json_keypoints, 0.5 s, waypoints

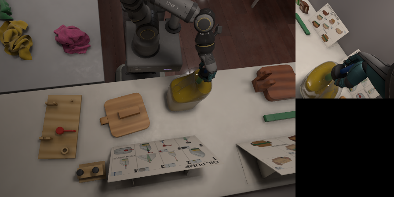R 327 210 322, -2 0 -100, 95 33 -2, 35, tips 12 11 104, 18 61 105, 3 58 105. Base. Camera 685 -76 1020, -35 8 -93, 6 100 6
{"arm": {"points": [328.9, 209.7, 441.9, 300.4, 201.0, 322.4, 352.7, 219.0, 321.4], "thumb": [12.1, 11.4, 104.4], "index": [17.8, 61.0, 105.3], "middle": [3.2, 57.7, 105.1]}, "base": [0.0, 0.0, 0.000]}

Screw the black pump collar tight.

{"arm": {"points": [323.0, 209.2, 441.8, 309.6, 223.7, 321.7, 337.6, 194.6, 321.9], "thumb": [18.3, 40.4, 97.3], "index": [16.7, 40.8, 99.4], "middle": [3.3, 48.1, 101.1]}, "base": [0.1, 0.0, 0.001]}
